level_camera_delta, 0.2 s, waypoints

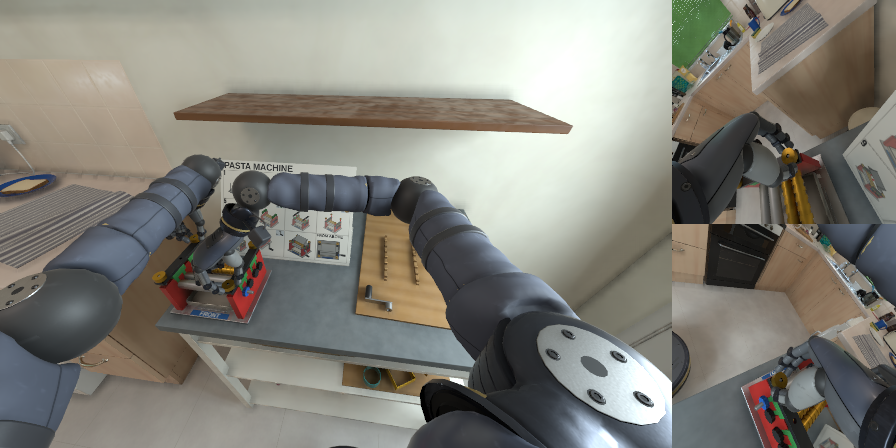R -237 409 301, 0 100 0, -88 0 -48, 20, tips 15 26 125, 24 61 126, 6 62 126, -10 40 66, -21 39 60. L -384 408 453, 0 100 0, 100 0 -3, 20, tips 15 -26 125, 25 -61 126, 6 -61 126, -10 -40 66, -22 -39 60. Base. Head -33 39. Camera 548, 0 63 78, 100 0 0

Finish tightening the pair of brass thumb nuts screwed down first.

R501500500500500500483t501515496i499495498m500495497r500500499l500500499 L501500500500500500482t503471490i497509496m499508495r500500497l501499498 B500500500 E501500
